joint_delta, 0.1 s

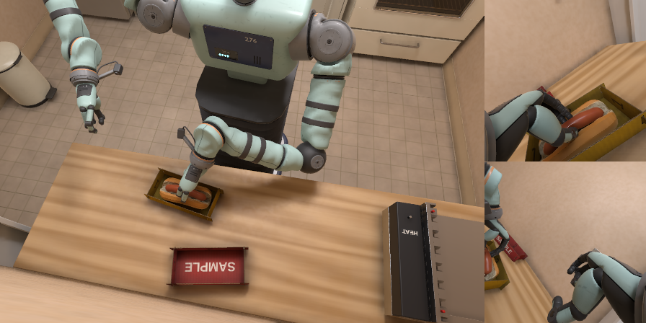R joints 28 128 -42 144 -38 -27 160, 419 -285 1052, 52 24 -82, 75 34 57, 29, tips 13 11 90, 13 68 91, 5 37 62. L joints 53 16 -49 110 49 -112 112, 472 -61 908, 8 -29 -95, -100 0 -9, 13, tips 13 -26 104, 18 -51 105, 4 -52 105. Torso joints 231. Camera 704 181 1703, -41 -12 -90, -27 96 -1

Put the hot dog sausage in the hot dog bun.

R500499500500500500500499t500500500i500500500m500500500 L495501492494487516495498t500499500i500501500m500501499
